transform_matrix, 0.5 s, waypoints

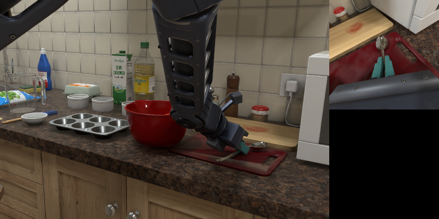R 911 184 23, 74 30 -60, 38 -93 1, 7. Camera 518 -539 311, 24 94 -23, 97 -24 2
matrix: 0.552 0.377 0.744 0.911 0.232 -0.926 0.298 0.184 0.801 0.008 -0.598 0.023; gripper: 0.007

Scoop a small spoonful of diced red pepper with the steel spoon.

matrix: 0.464 0.373 0.803 0.905 0.190 -0.928 0.321 0.172 0.865 0.004 -0.501 0.056
